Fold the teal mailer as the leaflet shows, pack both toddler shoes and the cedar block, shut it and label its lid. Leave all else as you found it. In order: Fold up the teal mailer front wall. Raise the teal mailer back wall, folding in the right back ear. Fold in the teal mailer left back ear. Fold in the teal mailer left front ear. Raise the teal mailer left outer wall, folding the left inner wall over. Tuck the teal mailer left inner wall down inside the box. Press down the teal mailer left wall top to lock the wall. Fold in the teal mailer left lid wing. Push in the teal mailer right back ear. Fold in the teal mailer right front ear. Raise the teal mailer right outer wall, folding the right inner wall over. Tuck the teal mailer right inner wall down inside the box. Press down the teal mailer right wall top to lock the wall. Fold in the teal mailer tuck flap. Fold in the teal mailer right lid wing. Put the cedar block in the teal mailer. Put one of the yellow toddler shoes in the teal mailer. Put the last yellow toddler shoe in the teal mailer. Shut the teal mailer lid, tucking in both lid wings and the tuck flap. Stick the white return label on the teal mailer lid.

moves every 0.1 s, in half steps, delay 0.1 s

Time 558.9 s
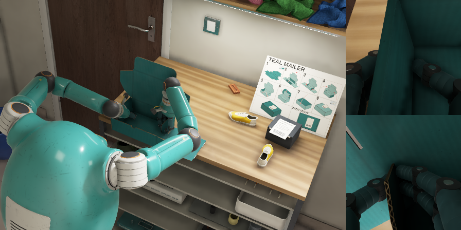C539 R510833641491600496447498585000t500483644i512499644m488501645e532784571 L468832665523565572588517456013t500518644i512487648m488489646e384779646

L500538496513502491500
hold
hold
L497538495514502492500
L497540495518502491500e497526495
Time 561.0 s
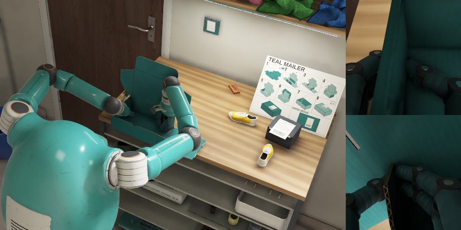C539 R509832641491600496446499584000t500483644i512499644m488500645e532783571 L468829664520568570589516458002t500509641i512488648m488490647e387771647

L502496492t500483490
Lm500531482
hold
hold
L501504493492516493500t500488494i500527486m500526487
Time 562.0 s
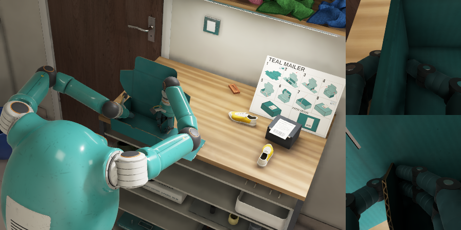C539 R509833641491600496446499584000t500483644i512499644m488500645e532784571 L467831665523564573589517457004t500511641i512488648m488491647e386773647

L503518494t500501501m500514494
L502522492494512494500i500515494m500513495
Lt500501501
Lt500502500
Lt500500499i500514495m500512496
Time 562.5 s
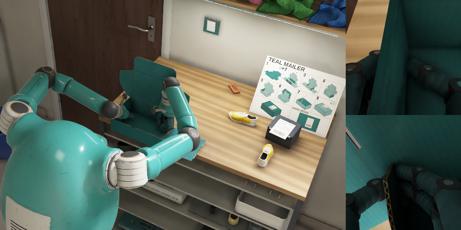C539 R509833641491600496446499584000t500483644i512499644m488500645e532784571 L468832665524564573589516457007t500512643i512488648m488490647e386774646

Lm500511496
L502524492497512495500i500513495
L502528492499512494500t500501501m500510497
L502534492500510491500t500502501i500512495
L501538493503510489500t500503501i500512496m500509497
L501544493504510491500i500512496
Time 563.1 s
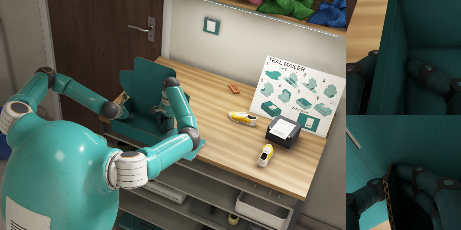C539 R509833641491600496446499584000t500483644i512499644m488500645e532784571 L468832665525563573588516456008t500513643i512487649m488489647e385774646

L501544493504510491500t500502501i500512496
R503504505500500500500 L503504505500500500500i500512496
hold
hold
L501504497
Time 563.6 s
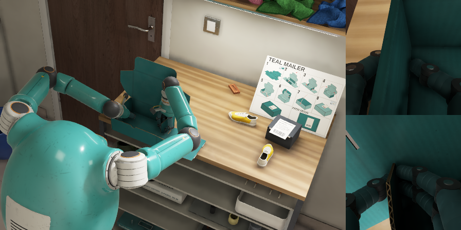C539 R509833641492600496446499584000t500483644i512500644m488500645e532784571 L468832665522565573589517458009t500516644i512490648m488491646e387774647

hold
Lm500506498
Li500508497
R504510498m500495498 L499514494500508496500
R506518494496500502500t500504499 L496534488503512489500
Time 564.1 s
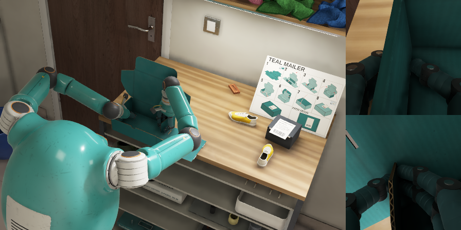C539 R509832641492600497446498584000t500483645i512500644m488500646e532784571 L468832665523563574589517458008t500516644i512490648m488492647e387774646

R508522494m500496499 L492546486503514489500
R508522498496502502500
Rt500504499m500497499
hold
Ri500501501 Lt500501500
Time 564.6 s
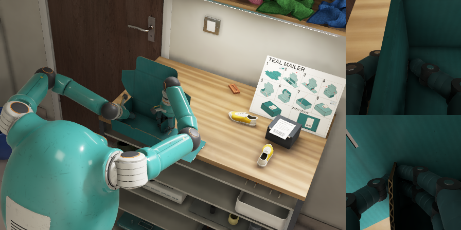C539 R509833641491599496446498584000t500483645i512500644m488499645e532783570 L469832665527562574588515455010t500516644i512488648m488490647e385774646

R502502504500500500500 L502502504500500500500
hold
hold
Rt500503499i500499499 Li500507497
hold
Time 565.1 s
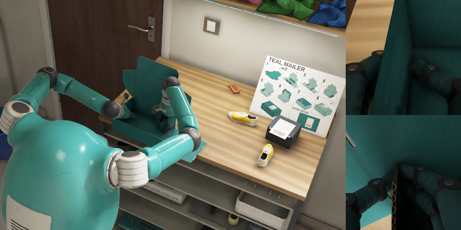C539 R509833641491600496446498584000t500484645i512502646m488499645e532784571 L469832665525563574589516456009t500517644i512491648m488492647e386775647

hold
hold
R500514500 L501498497500508496500i500505497m500504498
R500522500 L502492499502514495500t500501500i500499498m500498499
R502526499 L502492499502516495500t500503501i500493499m500491500
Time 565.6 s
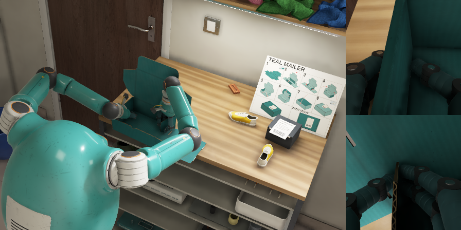C539 R509832641491600497446498584000t500484645i512502645m488499645e532784571 L469831666527562574588515456009t500517644i512490648m488492647e386774646

R504530498 L501496502502514492500t500504501i500492498m500491499
R505530497 L499508503t500503501i500494498m500492499
L496518502502508495500i500496499
L496522502i500498500m500498500
L495528503502504499500i500500501
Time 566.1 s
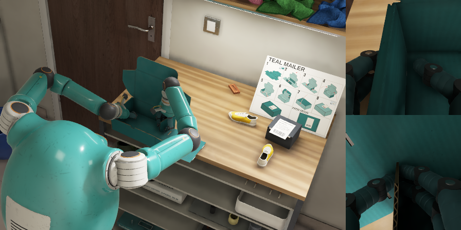C539 R509833641491600497446498584000t500484644i512502645m488499645e532784571 L471830665534558574586513450024t500521645i512480646m488480646e383775646

L496536505i500501500e496510497
L496542505504504495500i500501500e499508498
Le497514499
L493540508
L493538508i500502500
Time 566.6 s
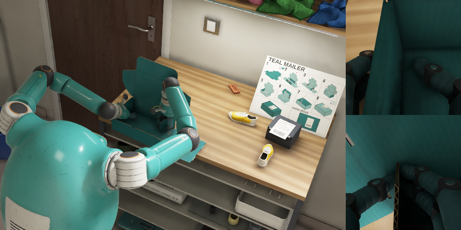C539 R509833641491600497446497584000t500484644i512502645m488499645e531784571 L471831665535561571585513448025t500521645i512479647m488480646e384772646

hold
L496534509t500505500i500497499m500495500
L497522506508502494500i500496499
L500510504504502495500m500496500
L500496504501500497500t500503501i500498500
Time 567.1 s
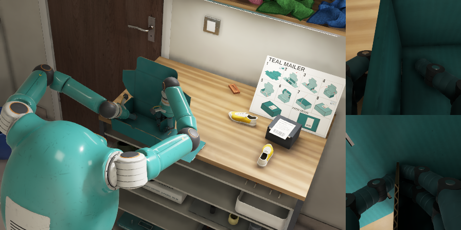C539 R509833641491600497446498584000t500484644i512502645m488499644e531784571 L471832664534564569584512447030t500523645i512476646m488476646e384771647

L500484504495500498500t500504501
L499474503489498501500
L496470502482496505500t500504501
R505530497 L493466499479496507500t500502500
L493470495474498507500t500499500
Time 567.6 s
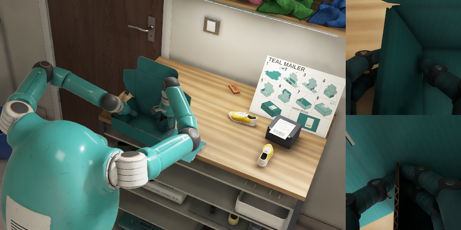C539 R509833641491600497446498584000t500484644i512502645m488499644e532784571 L471827664530571564586509449036t500528646i512475646m488475646e384768647

L493478495472498508500
L494480497472498508500
L496490497482500505500t500497499
hold
hold
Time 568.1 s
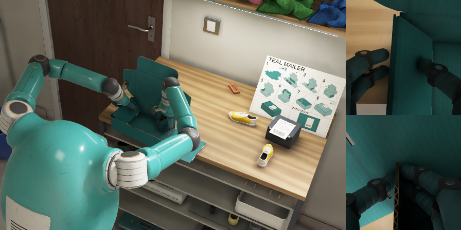C539 R509833641491600497446498584000t500484644i512502645m488499644e531784571 L469821662526583549586504449036t500528646i512475646m488475646e381760648

Lt500497499
L501506502498500501500t500499500i500503500m500504500
L498512496494500501500t500499500i500504500m500505500
L494518492492500502500t500501500
L491522491490500503500t500501500i500504500m500505500
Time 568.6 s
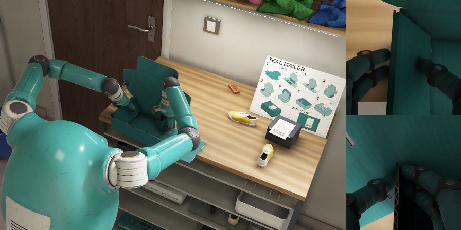C539 R509833641491600497446498584000t500484644i512502645m488499644e531784571 L468822661526585547586503449032t500527645i512478646m488478646e381760648

L491522491488500502500t500499500i500504500m500505500
L493520490488500502500t500499500i500504500m500505500
L493522490488500504500t500499500i500504500m500505500
L493522490488500504500i500504500m500502500
L493520490490500503500i500504501m500499500
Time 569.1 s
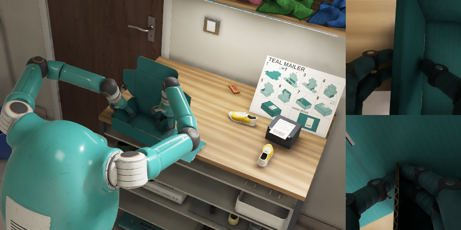C539 R509833641491600497446498584000t500484644i512502645m488499644e531784571 L465827658523589538586500449028t500528646i512483646m488484647e379762648

L495512496494500501500i500504501m500499500
Li500505500
L501504502t500493498i500505498m500506498
Lt500479493i500514493m500516494
Lt500468486i500522488m500524489
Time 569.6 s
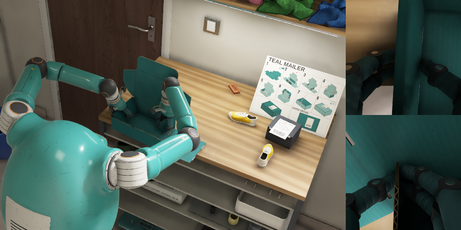C539 R509833641491600497446498584000t500484644i512502645m488499644e531784571 L464829657523591535586498449023t500526645i512487647m488486646e378763648

L503500501t500471486i500524487m500524488
Lt500480490i500525487m500524488
L508494498t500481491i500524488
L508494498
L509494500
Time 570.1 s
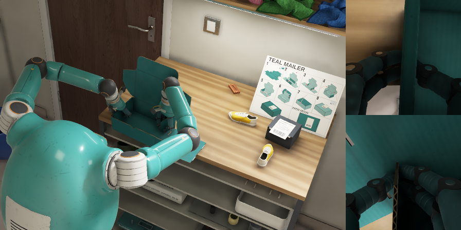C539 R509833641492600497446498584000t500484644i512502645m488499644e531784571 L463829657522591535586499449003t500513642i512493644m488492644e378763648

L509494500
hold
hold
L509496500
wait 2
L509500500501502502500t500489495i500512494m500512494
L511502499504502507500t500499500i500501500m500501500
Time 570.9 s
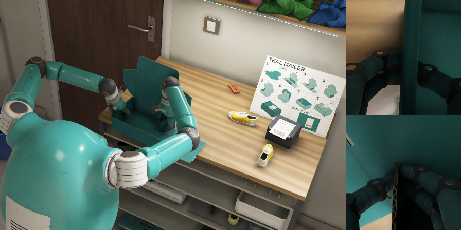C539 R509833641492600497446498584000t500484644i512502645m488499644e531784571 L463829657522591535586499449003t500513642i512493645m488493644e377763648

L511502499506502508500t500501500i500499500m500499500e525490500
L509502500506500508500t500503500i500498500m500498500
L507504501505500509500t500504500i500499499m500498499
L505506502505500509500
hold
